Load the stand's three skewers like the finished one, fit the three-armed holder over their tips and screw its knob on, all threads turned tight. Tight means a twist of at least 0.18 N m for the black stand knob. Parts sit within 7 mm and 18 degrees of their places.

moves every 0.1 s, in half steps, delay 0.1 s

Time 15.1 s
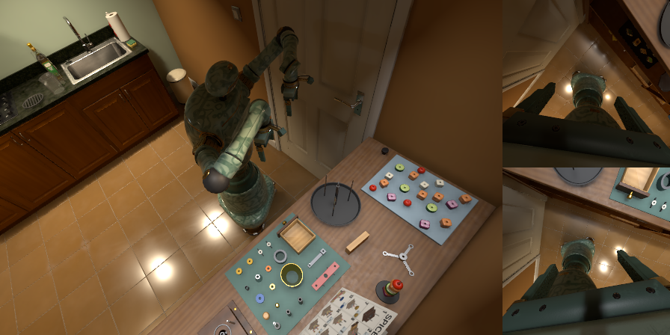C552 R474707423500600501468501405110e432675368 L507714489501600500468500405110e507665562

hold
R496500493 L508504494499498498500
R492500479 L525510483497494495500
R486500464 L546520468497488490500
R481498454 L564526454497484486500
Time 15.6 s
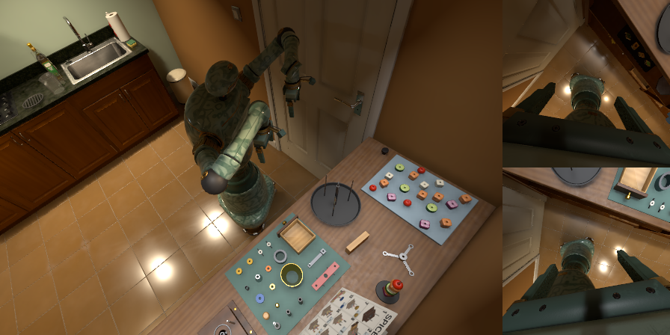C552 R473707420500600501468501405110e430676367 L511716487503600499471500404110e508666561

R482498455 L575532444496482484500
R486500464 L582534441495482482460
R491500478 L582532441496482488460
L576526441497482495460
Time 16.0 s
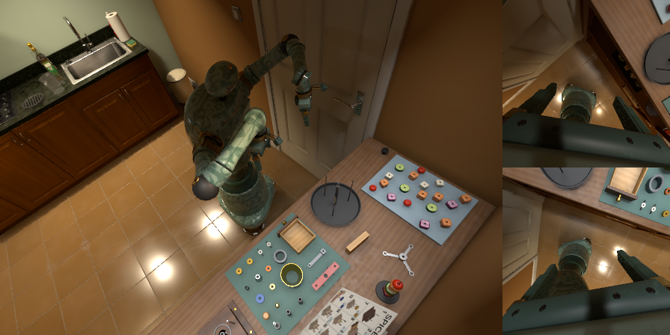C552 R470707412500600501468501405110e422678363 L527722476514599498483501401089e511669551

L561520451499486498476
L545516464499490498500
L526508480499494498500
hold
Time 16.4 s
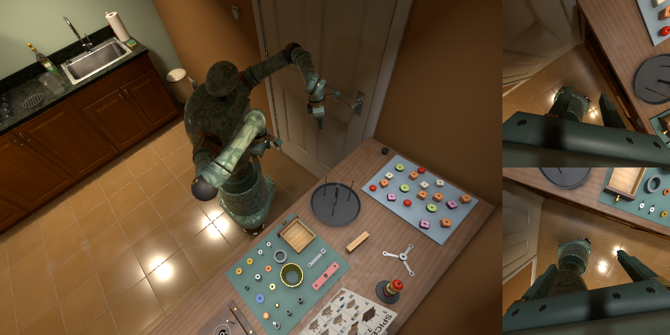C552 R470708411500600501468501405110e421678363 L538726467514599500491501400050e513674539

L502498499
hold
L500500500499500498500
hold
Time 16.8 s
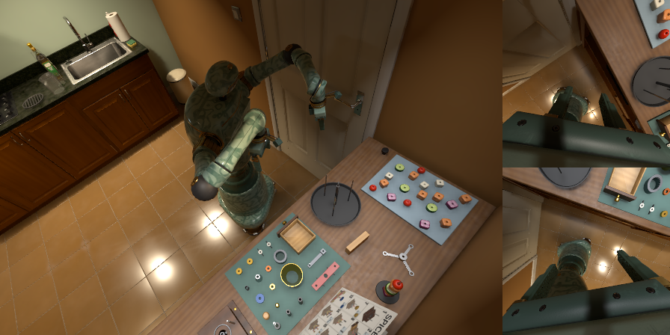C552 R470707411500600501468501405110e421678363 L539727466515599499493500400050e514674537

R498496501 L498496501
R498486501e496488502 L496484502e496490502
R496470502e493472504 L496468502e491472500
R495454503e490454507 L496452502e486456498
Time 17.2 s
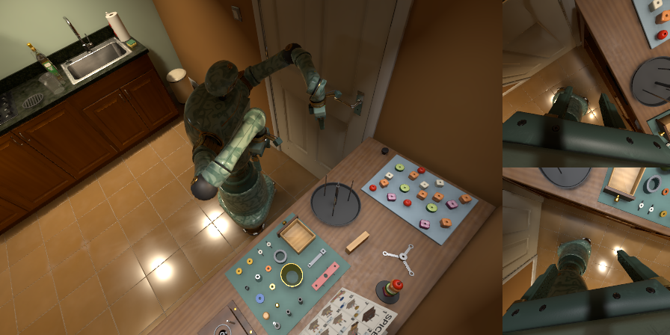C552 R470706411500600501468501405110e421677363 L539725466515599499493500400050e513674537

R495446503499500498500e488446508 L496444500499500498500e482450496
R498444501e489444510 L497444499e482452496
R502452499e491452509 L500454500e487458496
R502458499e493454508 L503458501e489464496
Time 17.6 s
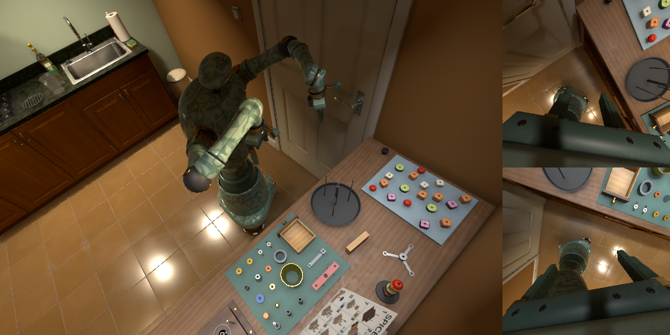C552 R469694412501600500467501405110e419667365 L538713466516599499493500400050e510664537

R500462500e494458505 L503462501e491468496
R500468500e493460504 L500470500e493470495
R502486499501500502500e496474502 L500486500501500502500e498482496
L502498499
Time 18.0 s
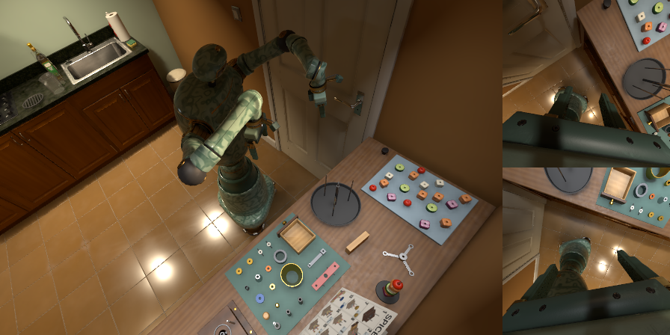C552 R470687412501600500468501405110e418657367 L539707466516599499493500400050e508657536

L502502499
hold
hold
hold
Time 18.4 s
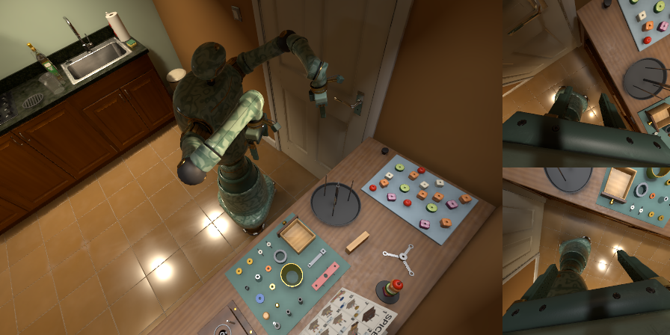C552 R470688411500600501468501405110e418656366 L539707466515599499493501400050e508656535

B501501497
B502502491
B504503483
B506505475
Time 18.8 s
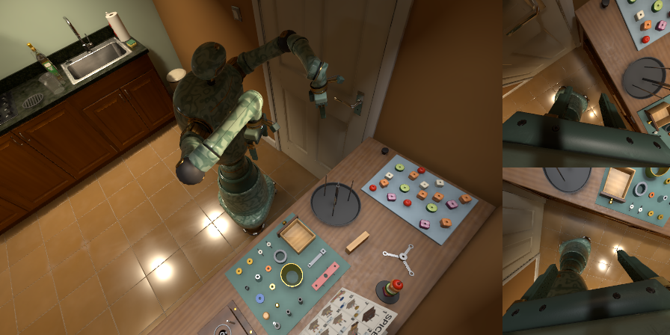C552 R469687411500600501466501406110e417656367 L539707464515599499491500400050e509656535

B508507467
B510509460
B512510453
B514511446
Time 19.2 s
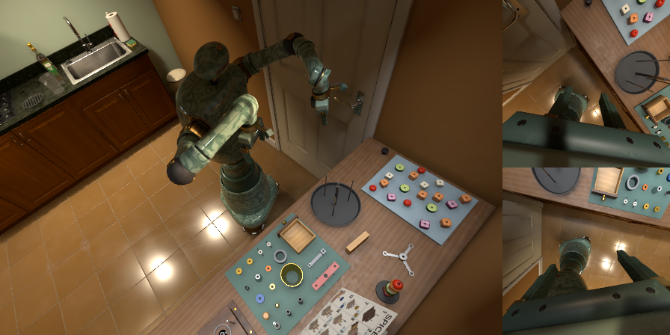C552 R465687406500600501457501410110e409656367 L540707452515599498481500402050e516656527

B515512440
B516513435
B517514430
R498498501 B519515426
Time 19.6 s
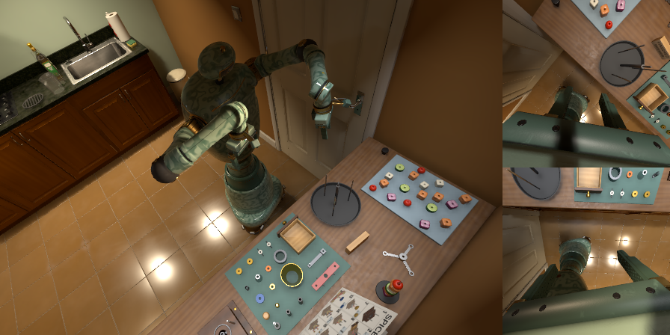C552 R455687399500600501441501419110e394656371 L537707431514599495464501407050e527656509

B521515421
B521516418
B522517415
B522517413
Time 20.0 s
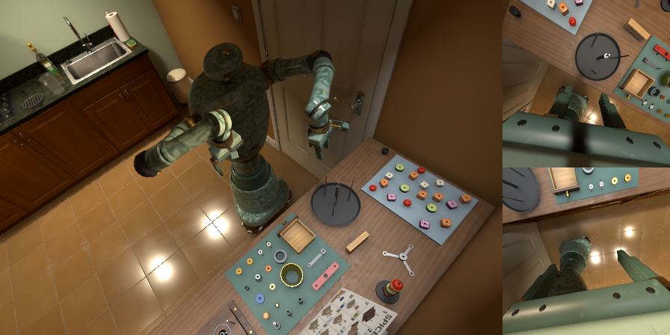C552 R444687393500600501426501432110e376656379 L531707409513599492446500416050e536656485

B522516414
B522517412
B522517414
B522517415
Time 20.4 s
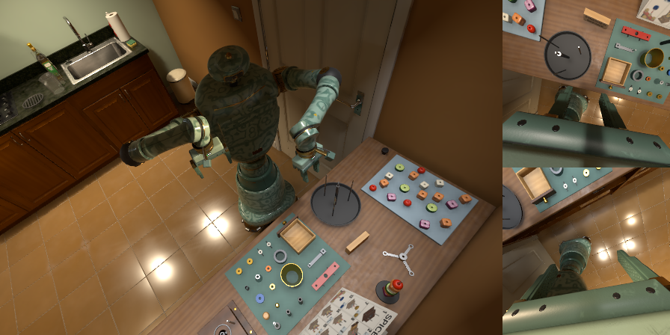C552 R427687390501600501412501453110e358656393 L515707382511599489427501432050e540656455

B522517416
B521516419
B520515423
B518514427
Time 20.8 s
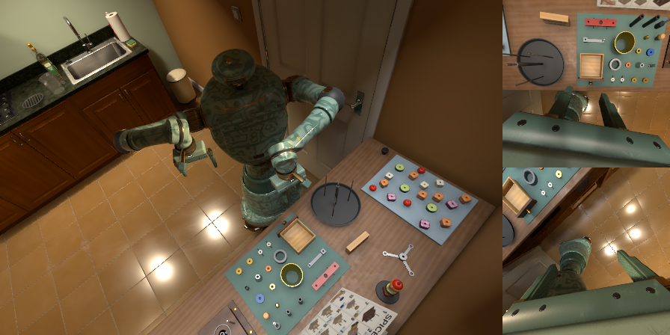C552 R410687390501600501402501478110e346656410 L493707360507599487411501454050e537656426

B517513432
B516512437
B515512442
B512511450
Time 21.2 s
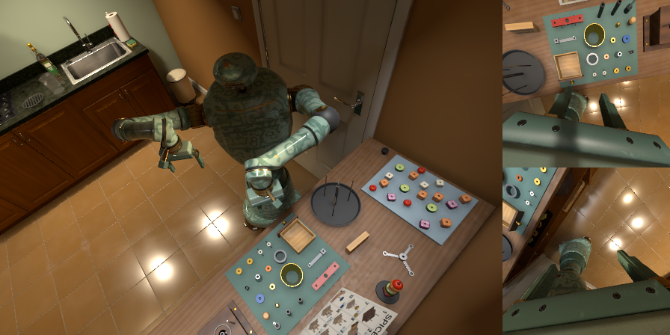C552 R398687394501600500400501498110e338656426 L473707348505599486404501472050e528656403

B510509457
B509507463
B507506471
B506505479
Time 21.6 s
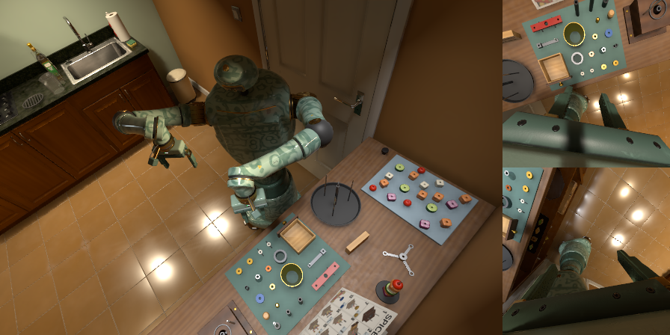C552 R391687398501600500400501510110e335656437 L460707343503599485401501484050e521656390

B503503487
hold
hold
hold
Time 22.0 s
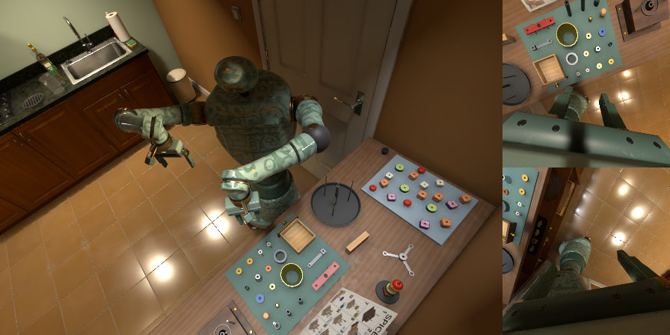C552 R389687398501600500401501513110e335656441 L456707341502599485401501488050e518656386

hold
hold
Le502512495
Le505538484
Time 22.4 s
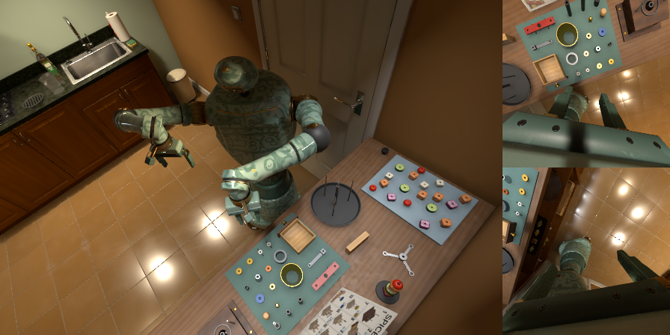C552 R389687398501600500401501513110e335656441 L456707341502599485401500487050e518656386

Le503552479
L502498499e500562478
Re500500500 Le495562482
Le492562484
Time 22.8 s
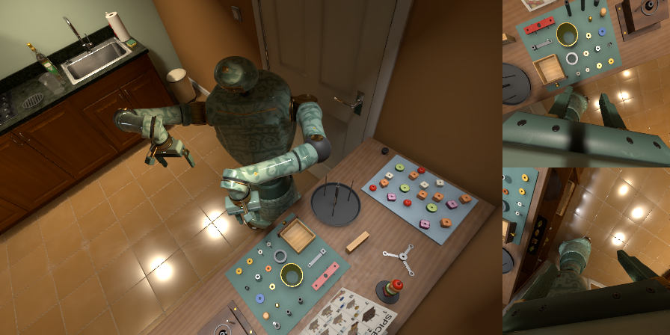C552 R389687398501600500401501513110e335656441 L456707341502599486401500487050e519666382

Le487554488
L500500500e484554490
L500498500497500499500e478554493
L500502500e482544496
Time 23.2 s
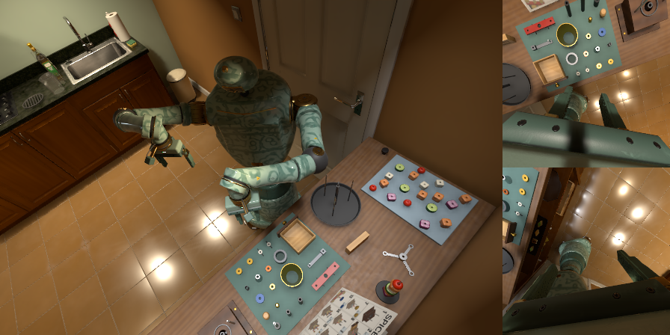C552 R389687399501600500401501513110e335656441 L456707342502599486401500487050e517677379

Le488520499
hold
hold
hold
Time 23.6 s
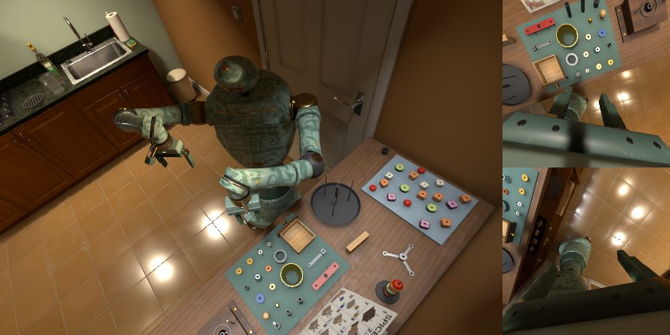C552 R389687398501600500401501513110e335656441 L456707341502599485401501487050e514683379

L523506506
L547512512497500499500e564496501
L575522516496500500500e595494506
L595526519493500499500e613494515
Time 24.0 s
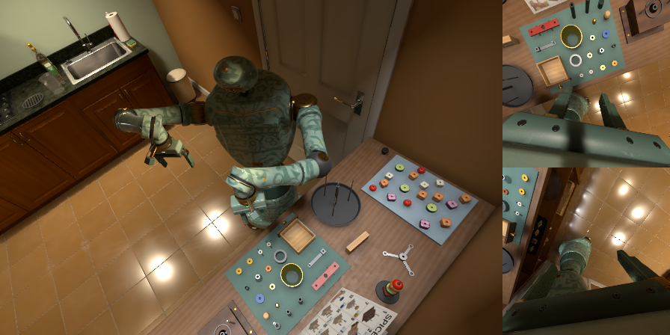C552 R389687398501600500401501513110e334656441 L462709343503599483401501487050e520683379

L607532522493498499500
L608532524495498498500
L610532523495498498500
L609530521493498499500
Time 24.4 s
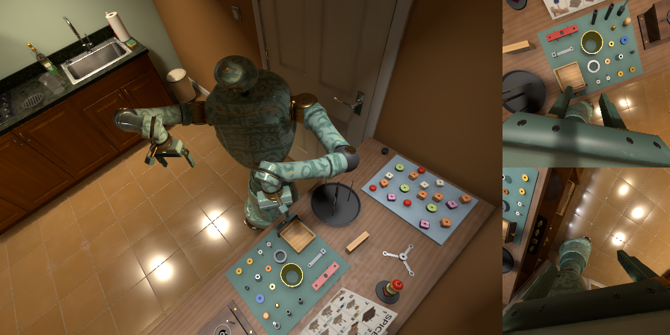C552 R389687398501600500401501513110e334656441 L484715347503597478401500486050e543685383

L612530522490496498500e602540556
L612528522490496498500e592540561
L611528520489494496500e586536568
L611526520489494496500
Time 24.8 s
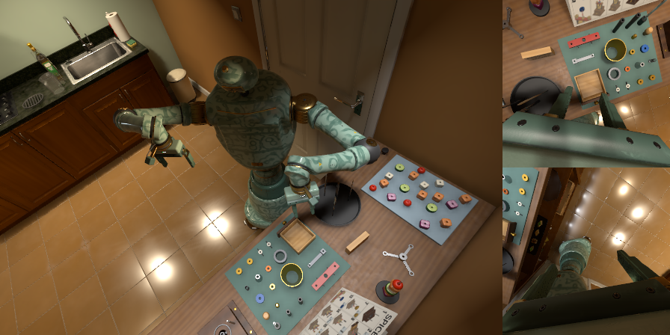C552 R389687398501600500401501513110e334656441 L504721350504596472401500484050e564693394

L611526520489494496500
L612524522487492497500
L610522523487490496500e567504601
L611520524487488496500
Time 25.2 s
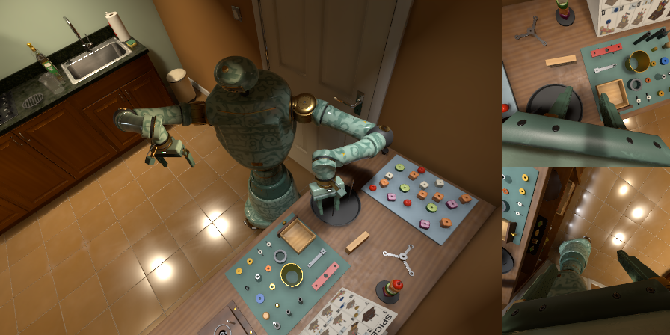C552 R389687398501600500401501513110e334656441 L528726354507593464402500480050e582697412

L610520527488486495500
L612518531487484496500
L609516534487482497500
L608516537489482496500
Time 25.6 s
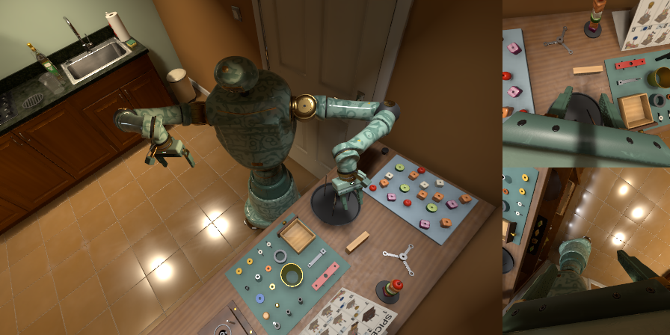C552 R389687398501600500401501513110e335656441 L554731360515588455405500469050e593690436

L608516541491480496500
L607514547492478497500
L604514550492478497500e489452584
L603514553493476499500
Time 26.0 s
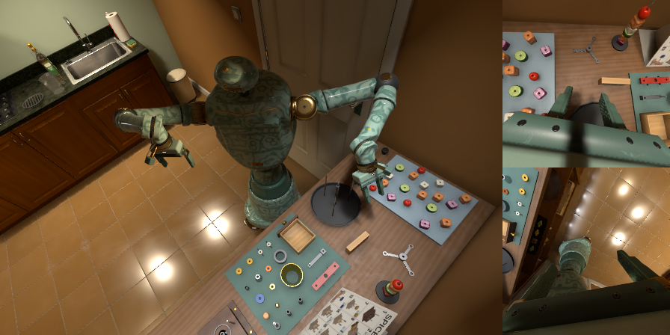C552 R389687398501600500401501513110e335656441 L577735369524585452410500455050e594674458

L601516554495476498500
L601516558496476497500
L601516561499478498500
L599516562500478500500e484488548
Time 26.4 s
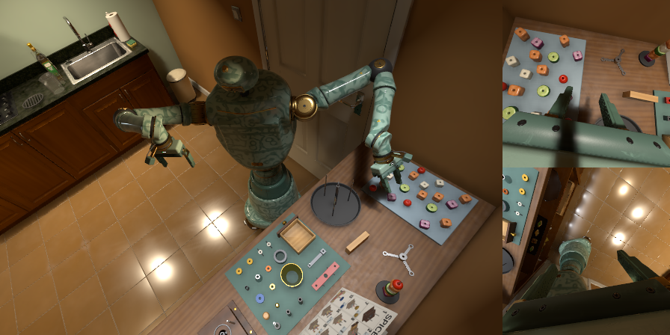C552 R389687399501600500401501513110e334656441 L596738379532582454418500443050e591667472

L599518562500478500500
L599518562500478500500
L594518562500480500500
L586516559500480500500
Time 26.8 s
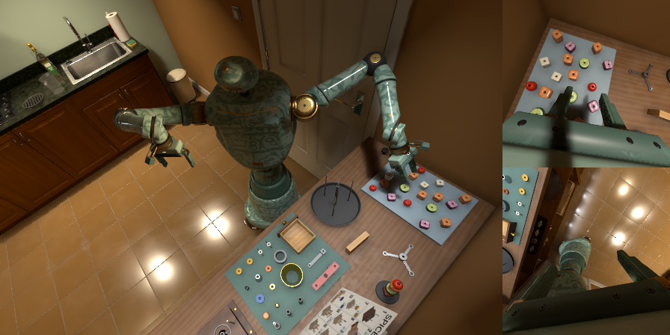C552 R389687399501600500401501513110e335656441 L619742394540582460429500430050e588665481

L566512547500484500500e496502511
L546508533503490501500e499506507
L524504517e500504504
L509502504500498500500
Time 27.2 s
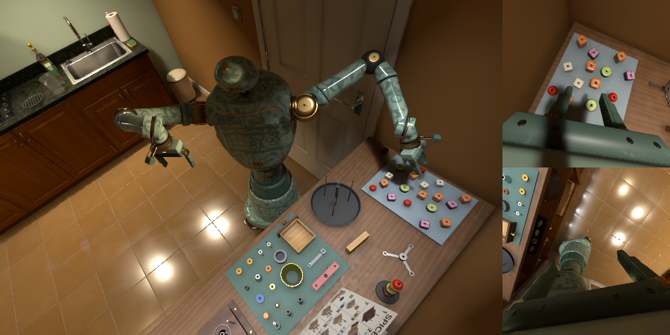C552 R389687399501600500401501513110e335656441 L632745403543583464436500423050e587665484

hold
L500498500
hold
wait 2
L490482498
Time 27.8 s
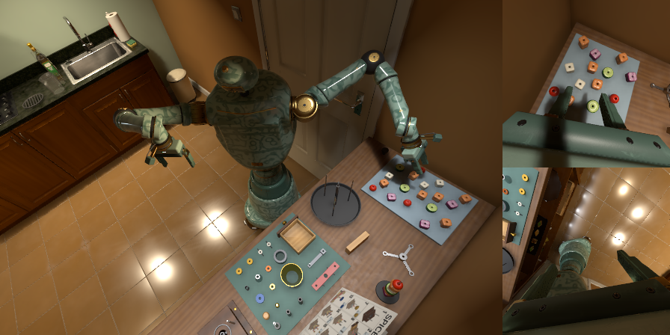C552 R389687399501600500401501513110e335656441 L633745403543583464436500423050e587665484

L479462495
L464438491
L453424488
L441418485e477460512
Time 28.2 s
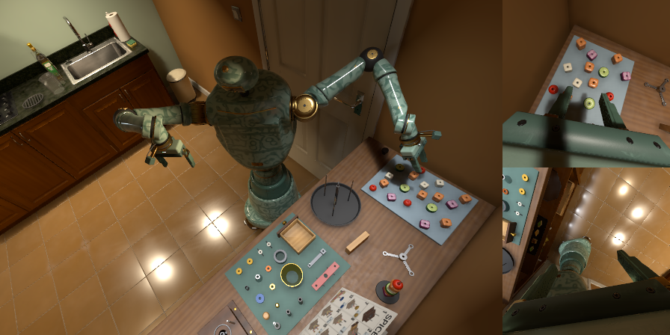C552 R389687399501600500401501513110e335656441 L629738402543583464436500423050e585661485

L436420483e477462507
L430424482502500499500e478460500
L425428480e479462497
L419432478e490484498
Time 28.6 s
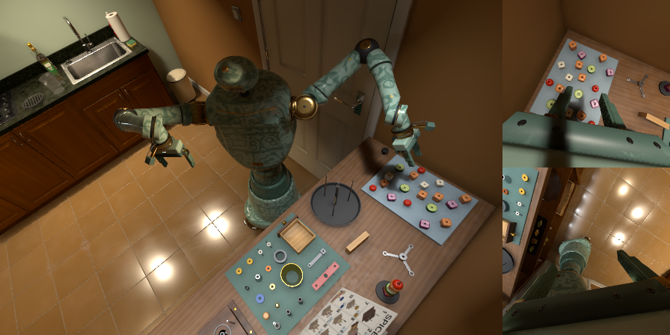C552 R389687399501600500401501513110e335656441 L616721399544583464436500423050e580652487

L419434478e506508499
L424438478e516518492
L429442480e509500482
L444456483e499486480
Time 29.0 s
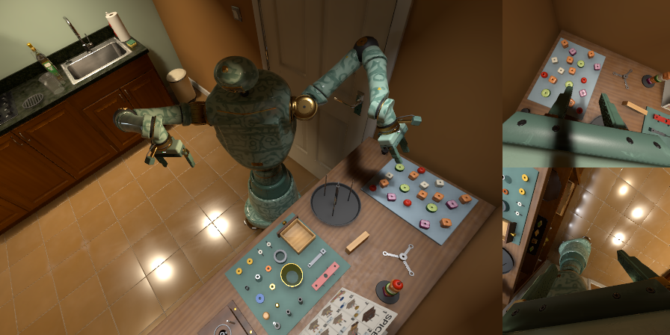C552 R389687399501600500401501513110e335656441 L599707394544583464437500423050e580651486

L461470489e501490484
L479486495e504500491
hold
hold
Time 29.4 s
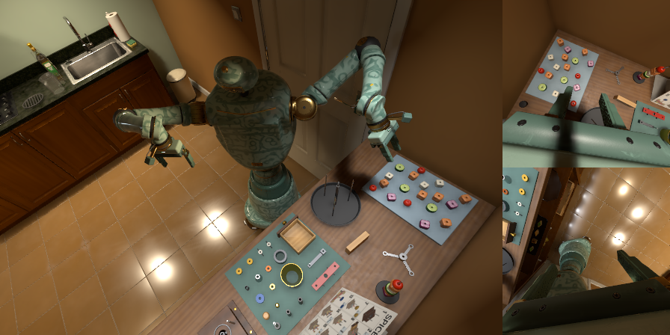C552 R389687398501600500401501513110e335656441 L590700392544583464437500423050e580650483

L500498500
hold
L498496496502502499500
L497494486503508496500
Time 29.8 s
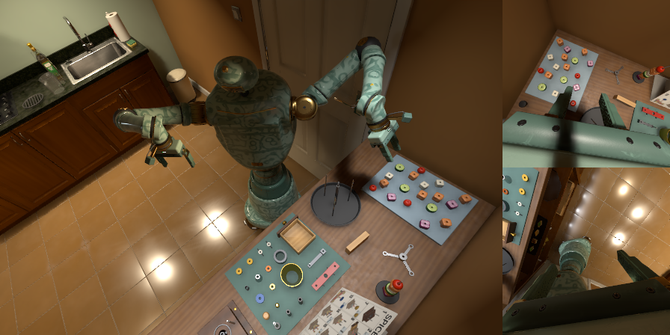C552 R389687398501600500401501513110e335656441 L590700391543583464436500423050e580650483

L492488471501514493500
L486482455501518488500e519508461
L481476440502524486500e524512445
L475474428502530486500e526518435
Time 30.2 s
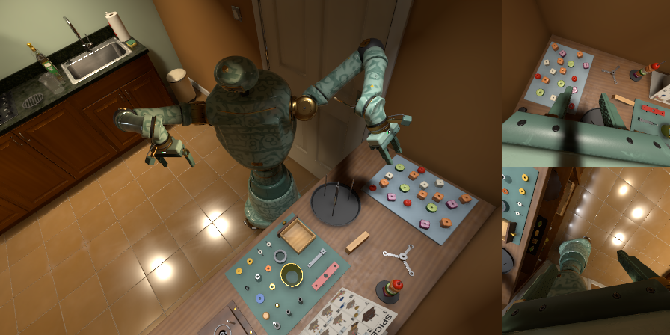C552 R389687399501600500401501513110e335656441 L588697386544581461430504429050e582650477

L468472420500534487500e526524428
L464472415497534486500e528534423
L463472413495536487500e529548416
L466476416495534491500e527564417
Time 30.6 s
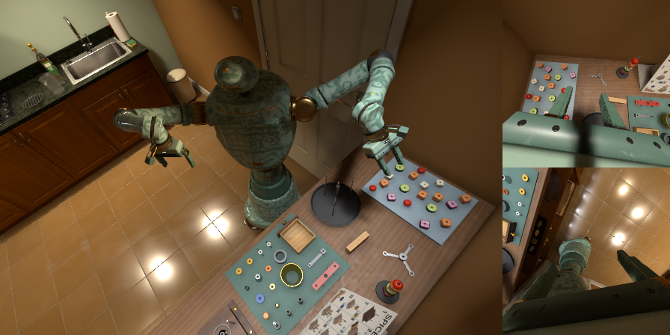C552 R389687399501600500401501513110e335656441 L582692369542577452417512446050e588654462

L478480421494530496500e525578420
L496490435493522499500e520590429
L516500447493516504500e516602438
L541514466495508507500e510610454
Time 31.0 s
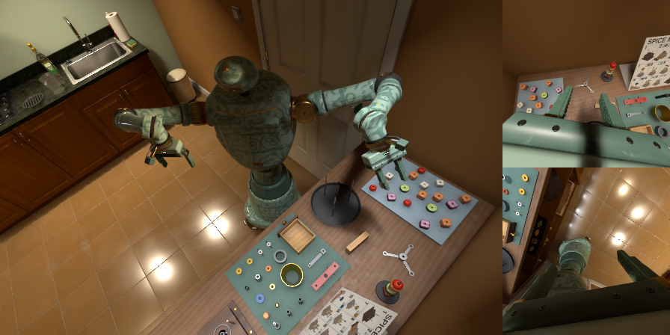C552 R389687398501600500401501513110e335656441 L578688354534574442408514464050e593669446

L568530484496500511500e506618472
L589548504502492513500e500618491
L610570527505484515500e496614509
L617582549509480513500e491604522
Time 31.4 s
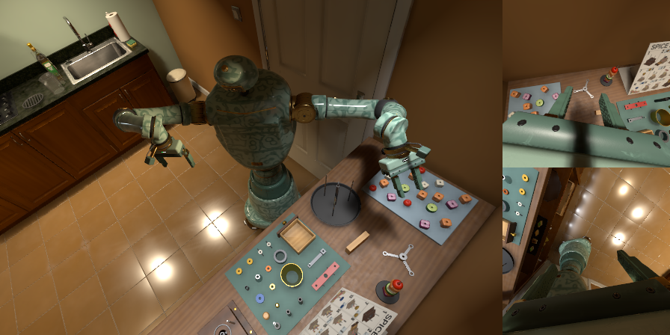C552 R389687398501600500401501513110e334656441 L591695350527576441407507465050e594693440

L620594569513478513500e488594533
L614596588515476512500e485582541
L603596601515476512500e483572547
L588590603516476510500e483558547
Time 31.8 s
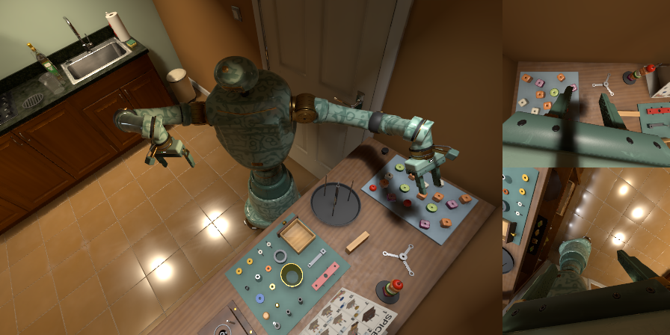C552 R389687398501600500401501513110e335656441 L612712361526583450411500454050e591713446

L571578596515480508500e483546542
L553562583513482507500e487532536
L537544564510486506500
L521526541508492503500
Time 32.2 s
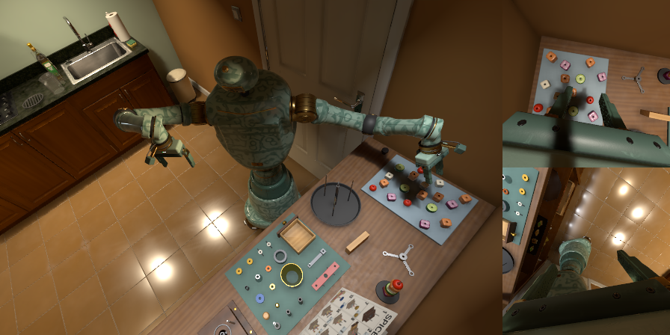C552 R389687399501600500401501513110e335656441 L630732384526590464420499440050e588724455

hold
L501500502
hold
hold
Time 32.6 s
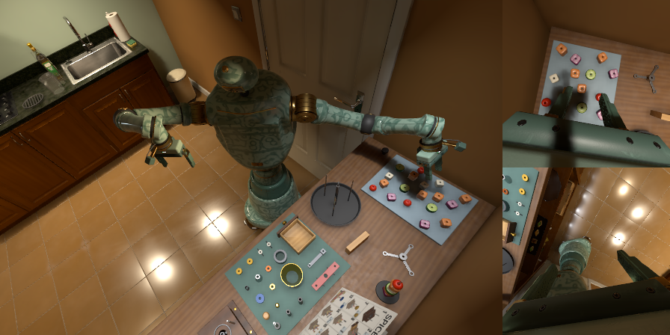C552 R389687399501600500401501513110e335656441 L633735389526591469422500437050e587725457

hold
hold
hold
L498498501
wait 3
L514514493496504497496
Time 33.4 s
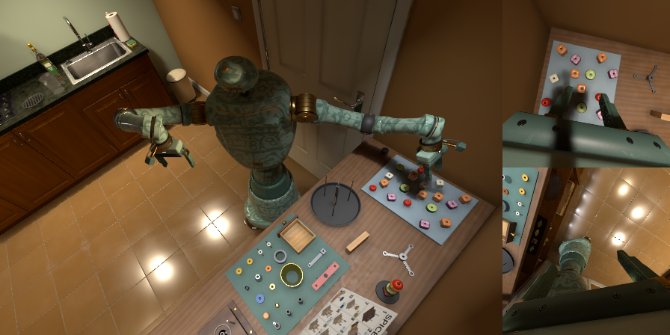C552 R389687399501600500401501513110e335656441 L633735389526591469422500437050e587725457

L532532484490508494500
L551554472486512489500
L565568465481516485500
L572576461478518484500
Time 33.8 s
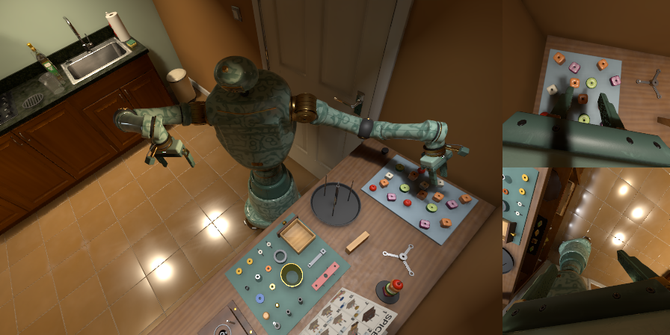C552 R389687399501600500401501513110e335656441 L640743385527588460418500443046e585730454

L572576461477518485500
L572576461477518485500
L568572466478516484500
L554556473482512487500
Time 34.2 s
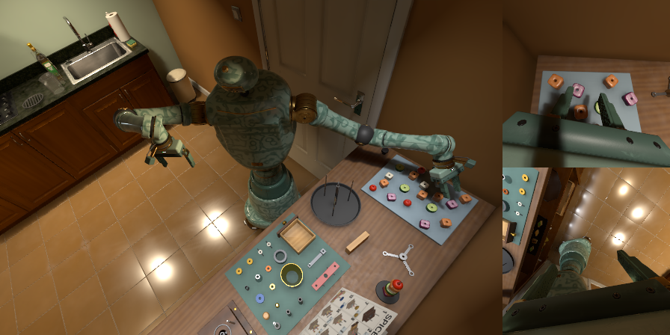C552 R389687399501600500401501513110e335656441 L655759377528578444411499454046e581734449

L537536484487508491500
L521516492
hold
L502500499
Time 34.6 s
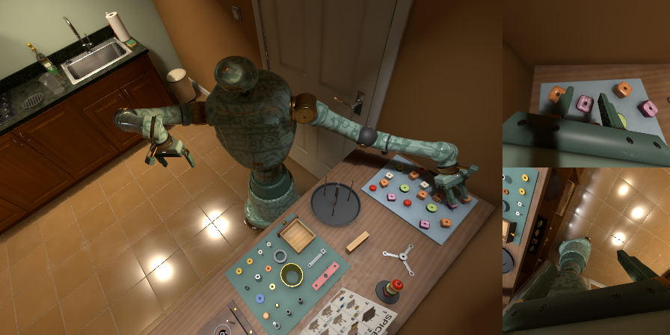C552 R389687399501600500401501513110e335656441 L661766373528572436409500459046e582731444

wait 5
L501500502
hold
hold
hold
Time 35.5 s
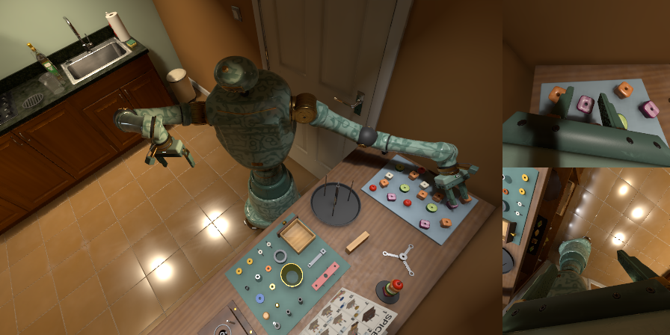C552 R389687398501600500401501513110e335656441 L661767373529572437409501459046e582731443

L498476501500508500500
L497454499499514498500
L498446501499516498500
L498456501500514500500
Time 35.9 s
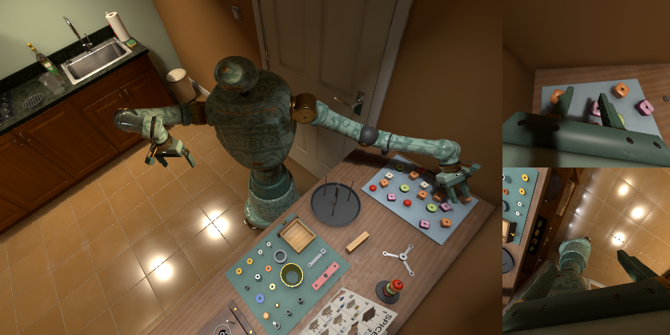C552 R389687398501600500401501513110e335656441 L661762373526571435407501464046e584729443

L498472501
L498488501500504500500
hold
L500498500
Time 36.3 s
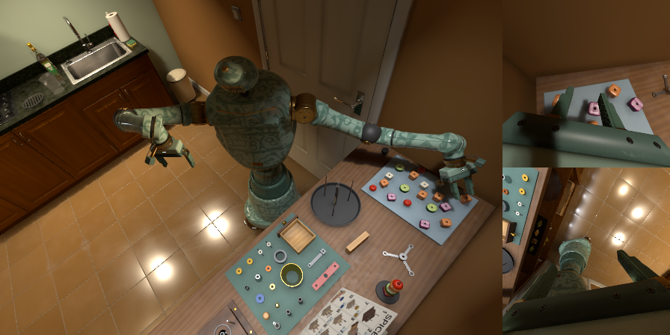C552 R389687398501600500401501513110e335656441 L661756373522571433405501470046e585726443

hold
hold
L485502488500506500500
L469506475503514501500
L452512464503522501500
